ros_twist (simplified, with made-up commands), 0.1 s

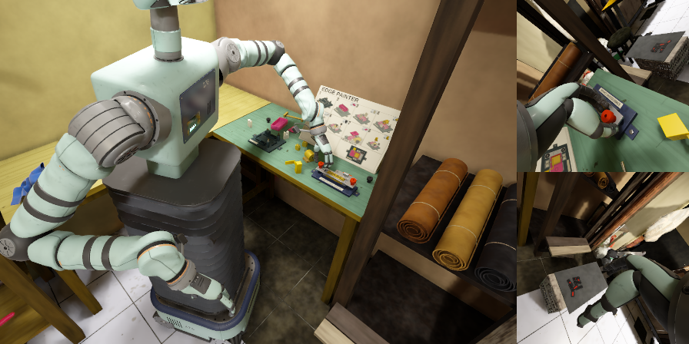R 242 -321 65, 0 0 -100, 100 0 0, 81, tips 13 -10 103, 18 89 104, 3 90 105. L 414 306 59, -1 0 -100, -77 63 1, 32, tips 13 -17 105, 20 -61 105, 5 -61 105. Base. Camera 439 -581 725, -23 73 -64, 95 30 0

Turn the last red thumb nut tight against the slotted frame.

right_twist: {linear: {x: 0.000, y: 0.000, z: 0.000}, angular: {x: 0.00, y: 0.00, z: 0.00}}
right_gripper: {position: 0.081}
right_thumb: {thumb_x: 0.000, thumb_y: 0.000, thumb_z: 0.000}
right_index: {index_x: 0.000, index_y: 0.000, index_z: 0.000}
right_middle: {middle_x: 0.000, middle_y: 0.000, middle_z: 0.000}
left_twist: {linear: {x: 0.002, y: -0.003, z: -0.006}, angular: {x: -0.02, y: -0.02, z: 1.89}}
left_gripper: {position: 0.032}
left_thumb: {thumb_x: 0.000, thumb_y: 0.000, thumb_z: 0.000}
left_index: {index_x: 0.000, index_y: 0.000, index_z: 0.000}
left_middle: {middle_x: 0.000, middle_y: 0.000, middle_z: 0.000}
cmd_vel: {linear: {x: 0.000, y: 0.000}, angular: {z: 0.00}}
